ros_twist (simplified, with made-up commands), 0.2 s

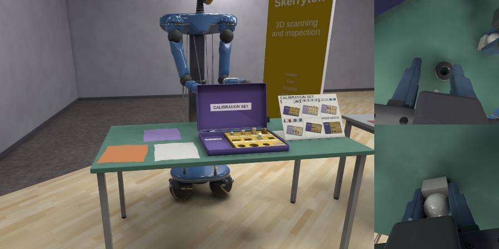R 439 37 29, 0 0 -100, 56 -83 0, 34. L 459 207 131, 45 -46 -76, -72 -70 0, 43. Base. Camera 2323 -424 594, -95 13 -29, 14 99 -1

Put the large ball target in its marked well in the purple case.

right_twist: {linear: {x: 0.000, y: -0.001, z: 0.003}, angular: {x: 0.00, y: 0.00, z: 0.00}}
right_gripper: {position: 0.024}
left_twist: {linear: {x: 0.000, y: 0.000, z: 0.000}, angular: {x: 0.00, y: 0.00, z: 0.00}}
left_gripper: {position: 0.043}
cmd_vel: {linear: {x: 0.000, y: 0.000}, angular: {z: 0.00}}
